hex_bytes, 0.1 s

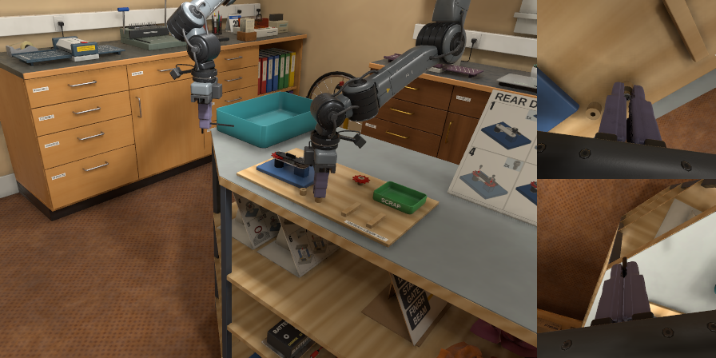R -162 417 1143, -1 100 0, 17 1 99, 4. L 149 508 935, 0 100 0, 2 0 -100, 9. Base. Camera 1409, 2 46 89, 100 -4 0

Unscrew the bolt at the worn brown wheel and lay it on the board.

800800800800800800FFF807800808800800800F46800800800
